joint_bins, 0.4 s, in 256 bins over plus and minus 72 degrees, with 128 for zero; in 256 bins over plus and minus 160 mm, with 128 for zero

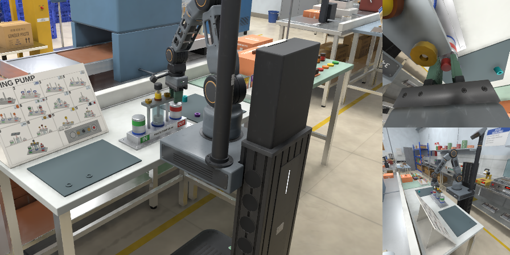R joints 16 13 132 0 35 -91, 377 -93 124, 0 0 -100, 97 -26 0, 21. Torso joints 510. Base. Camera -704 1056 730, 59 -69 -43, -75 -66 4

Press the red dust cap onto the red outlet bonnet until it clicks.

128 128 128 128 128 128 97 128 128 128 128
